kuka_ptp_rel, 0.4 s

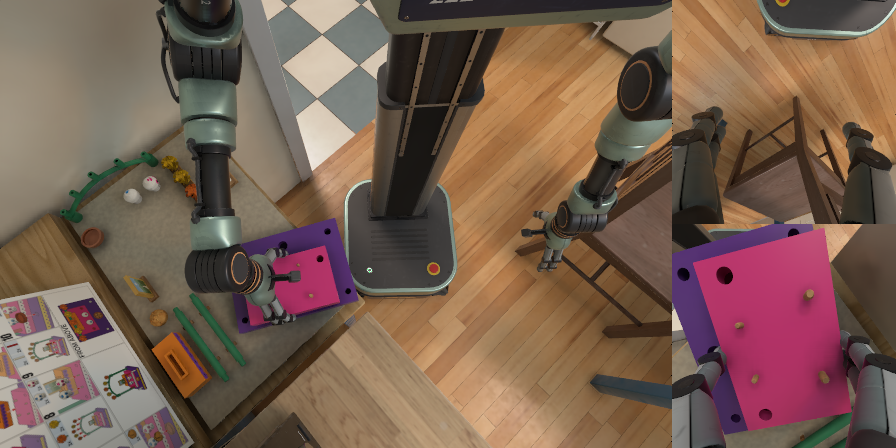R joints -21 23 97 35 -76 -4, 283 -312 855, -2 21 -98, 100 7 -1, 116, tips 0 -68 145, 12 63 148, -12 67 147. L joints -7 6 28 -2 -24 2, 144 333 625, -4 12 -99, -100 1 4, 126, tips 0 75 145, 12 -74 147, -12 -74 147. Torso joints 930. Base. Camera 386 -156 1592, -30 -6 -95, 1 100 -7

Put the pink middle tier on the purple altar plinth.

R: PTP_REL {A1 -3.19, A2 3.19, A3 1.06, A4 2.21, A5 6.33, A6 18.72}
R: GRIP(100.8)
R: SET_index({index_x 0.0, index_y 1.2, index_z -0.1})
R: SET_middle({middle_x 0.0, middle_y -0.9, middle_z 0.9})
L: PTP_REL {A1 -0.04, A2 0.00, A3 0.07, A4 -0.02, A5 -0.04, A6 0.02}
